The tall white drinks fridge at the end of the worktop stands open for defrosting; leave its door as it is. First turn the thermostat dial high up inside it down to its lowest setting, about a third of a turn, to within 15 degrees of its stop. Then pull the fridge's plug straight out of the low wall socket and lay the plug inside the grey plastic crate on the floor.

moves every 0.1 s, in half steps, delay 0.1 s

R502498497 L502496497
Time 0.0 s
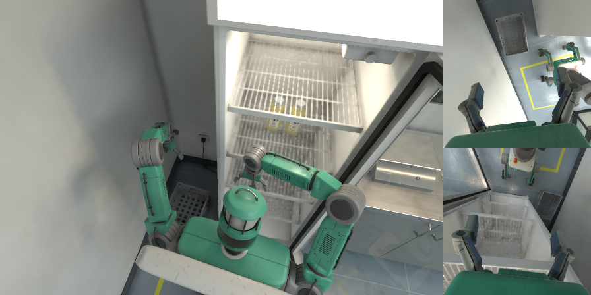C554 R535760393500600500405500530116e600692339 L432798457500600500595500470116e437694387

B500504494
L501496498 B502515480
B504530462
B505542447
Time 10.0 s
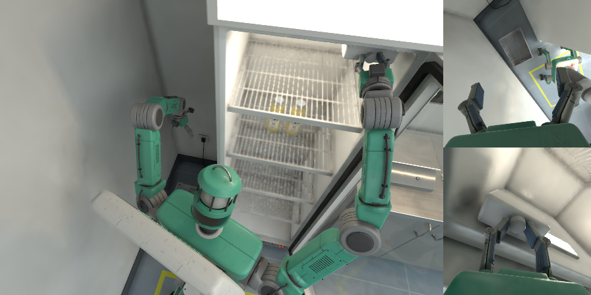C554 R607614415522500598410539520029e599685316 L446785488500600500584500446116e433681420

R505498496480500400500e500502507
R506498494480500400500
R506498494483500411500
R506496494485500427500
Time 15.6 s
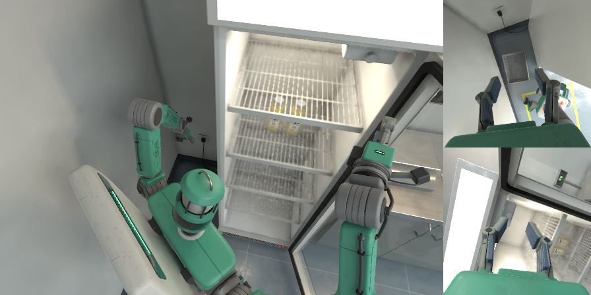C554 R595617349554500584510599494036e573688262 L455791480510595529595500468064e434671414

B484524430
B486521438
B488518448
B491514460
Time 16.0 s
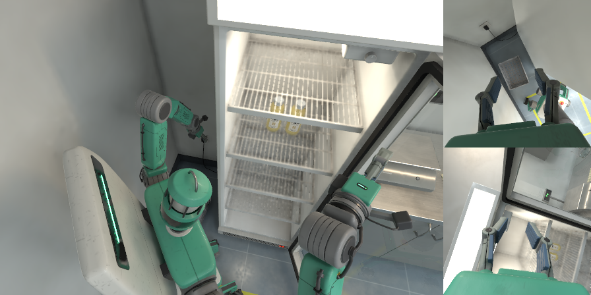C554 R585617328569500572509599492036e545689246 L473791483515595527587500450064e441671423

B494509473
B497504487
hold
hold
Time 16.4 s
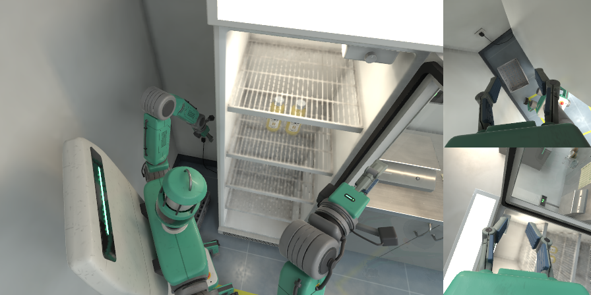C554 R581617322574500567508599491036e533689241 L479791484517595525583500445064e444671427

hold
hold
hold
hold
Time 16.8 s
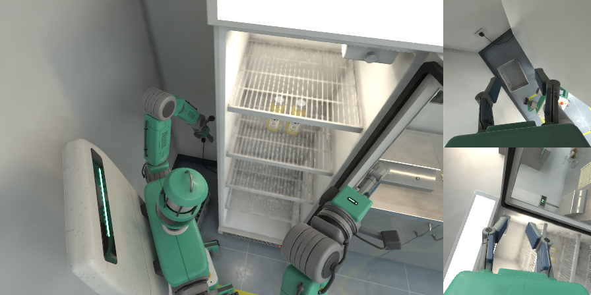C554 R581617321574500568508599491036e533689241 L480791484517595526583500445064e444671427

hold
hold
hold
R497498498 L498498499
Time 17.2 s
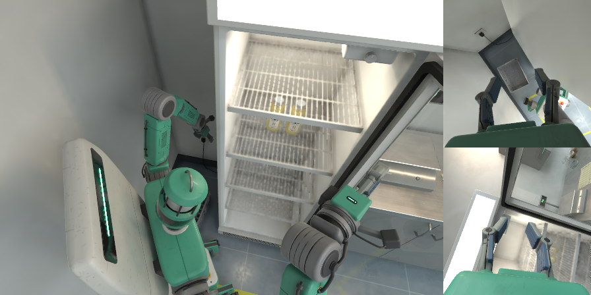C554 R581617321574500568508599491036e533689241 L479791484517595526583500445064e444671427

R497504498e502506501 L498504499e503508502
R497512498e502516501 L498512499e503516502
R497522501e501526503 L498522499e503526499
R497530501e501532503 L497530501e503534499
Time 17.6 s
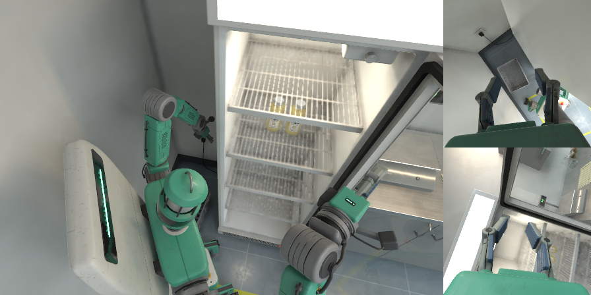C554 R581619321574500568508599491036e533690241 L479793484517595526583500445064e444673427

R497536501e501540503 L497538501e502542501
R497542498e503546499 L498544499e504544505
R497552498e504550493 L498552499e508546510
R497550498e504548493 L498550499e506546509
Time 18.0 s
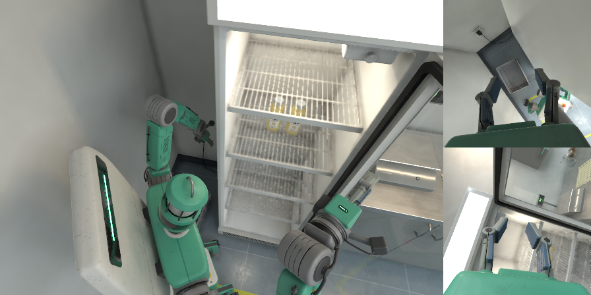C554 R581628322574500568508599491036e533698241 L479802484517595526583500445064e444681427

R499544497e503544499 L498544499e502544504
R496538500e501542503 L498538499e501542498
R496538500e501542503 L498538499e503542499
R496536500e502542504 L498536499e501542498
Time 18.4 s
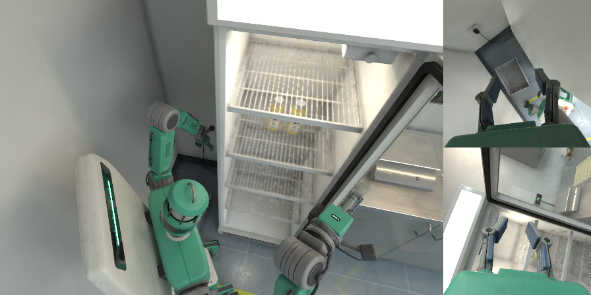C554 R581638321574500568508599491036e533708239 L479812484517595526583500445064e445690428

R498538499e501542503 L498538499e503542499
R498538499e501542503 L498538499e503542499
R497542498e503544499 L497542501e503544502
R497540498e502544501 L498540499e502544501
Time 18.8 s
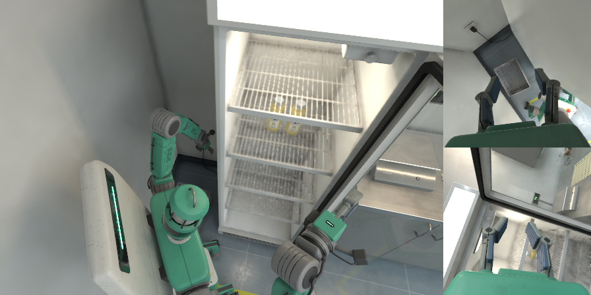C554 R581647321574500568508599491036e533717240 L479821484517595526583500445064e445699428

R498542499e502544501 L498542499e503544502
R498538499e501542503 L498538499e503544499
R496538500e501542503 L497538501e501542498
R496540500e501542503 L498540499e502544501
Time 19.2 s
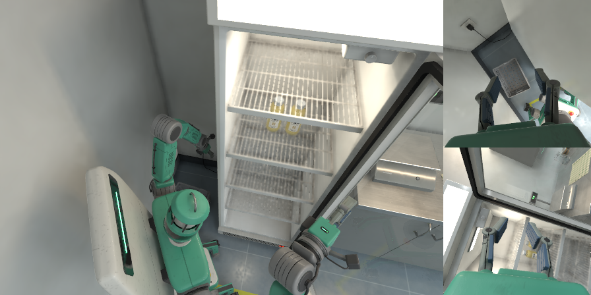C554 R581656321574500568508599491036e534726240 L479830484517595526583500445064e445708428

R496542500e502544501 L498542499e503544502
R498538499e501542503 L498540499e503544499
R498538499e501542503 L498538499e503544499
R497540498e502542501 L498538499e502542501
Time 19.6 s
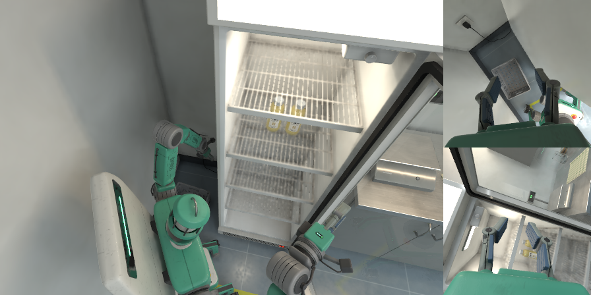C554 R581665321574500568508599491036e533735240 L479839484517595526583500445064e445717428

R497540498e502542501 L498540499e503542502
R498540499e502544501 L498542499e503544502
R497540501e501544503 L498542499e503544502
R497538501e501542503 L497538501e502544501
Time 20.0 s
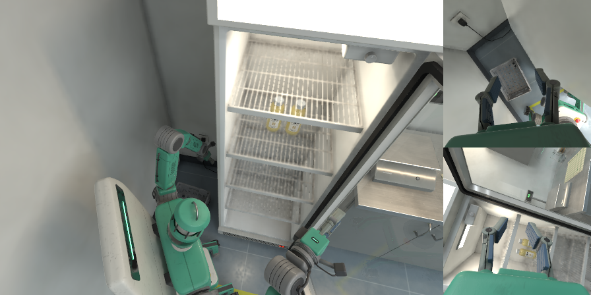C554 R581673321574500568508599491036e533744240 L479847484517595526583500445064e445726428

R497538498e501542503 L497538501e500542500
R497540498e502544501 L500538500e502544501
R497538498e501542503 L500538500e503542499
R498532499e499538509 L498532499e500540493
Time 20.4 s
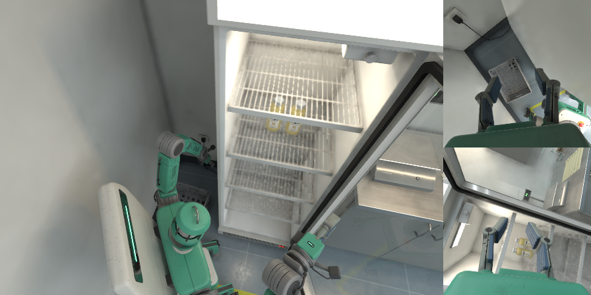C554 R581682321574500568508599491036e533753240 L479856484517595526583500445064e444735428

R497522501e498532511 L498524499e498534489
R496512500e499520509 L498514499e499522494
R497504498
hold
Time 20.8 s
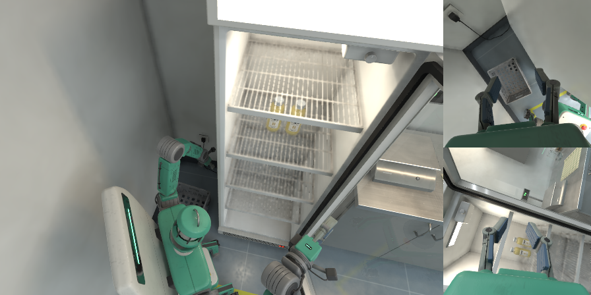C554 R581687321574500568508599491036e533759241 L479862484517595526583500445064e444742427

R498500499
hold
hold
L492518523507498497500
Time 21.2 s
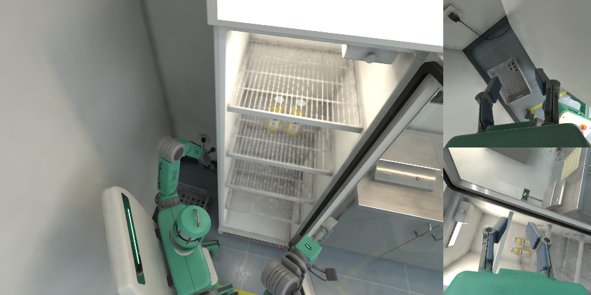C554 R581688321574500568508599491036e533759241 L479862484517595526583500445064e444742427

L486538548512494496500
L479558574516492494500
L477568589520490491500
L472574596524490489500
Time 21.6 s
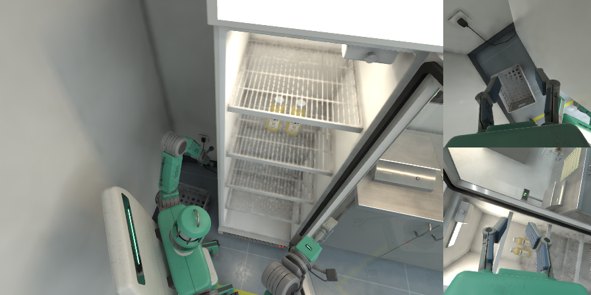C554 R581688321574500568508599491036e533759241 L477871495519592535586502448064e446746437

L472574596525490490500
L472574596525490490500
L475574595524490492500
L475572595524490492500
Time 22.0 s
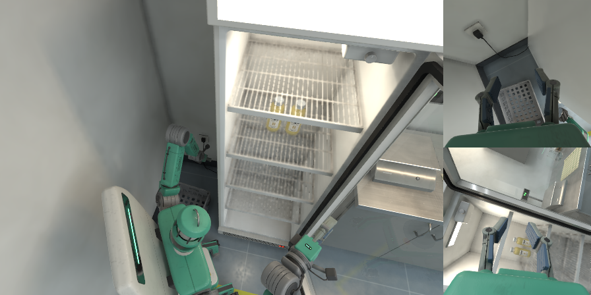C554 R581688322574500568508599491036e533759241 L472887515523583550589503455064e446759462

L475572595525488490500
L473572594525488490500
L473572594525490490500
L475570595525490490500
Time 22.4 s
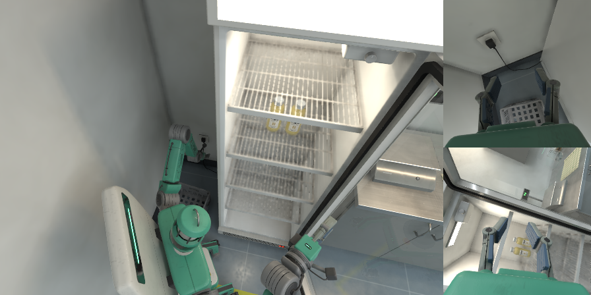C554 R581688322574500568508599491036e533759241 L467903536523572565593504463064e444779480

L475572595525490490500
L476572594525490490500e462624549
L475570591524490489500e457622539
L478562583521490490500e461616528
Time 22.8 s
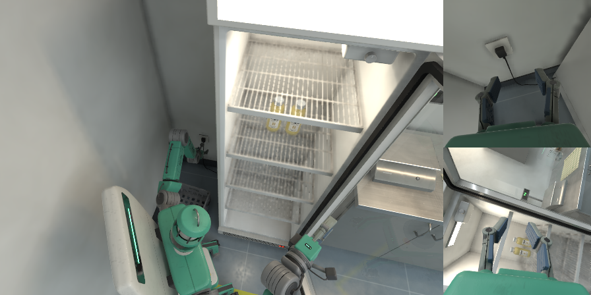C554 R581688322574500568508599491036e533759241 L463919556523558578595503470064e438803493

L481554575520492491500e463608517
L481546568518492495500
L481538556515494495500
L490526541510496495500
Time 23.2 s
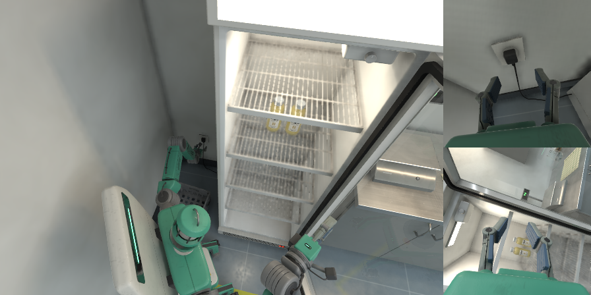C554 R581688322574500568508599491036e533760241 L459931572520546586597501477064e432825497

L495514523508498495500
L501502510
L502498501
hold
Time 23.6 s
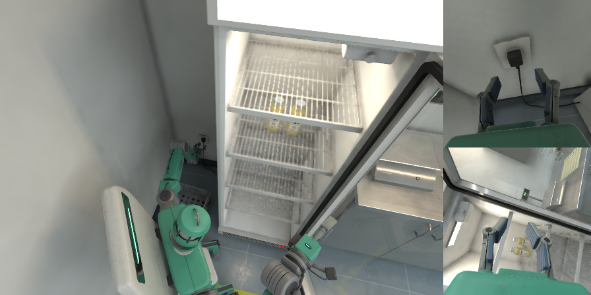C554 R581688322574500568508599491036e533760241 L457935576520542589598500478064e434834497

hold
hold
hold
hold
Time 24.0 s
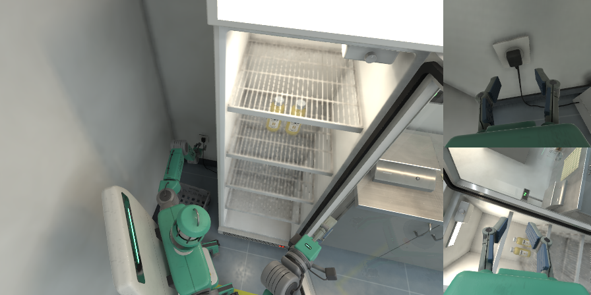C554 R581688322574500568508599491036e533760241 L458935576520542588598500478064e434834497

L501494498
L501492498
hold
hold
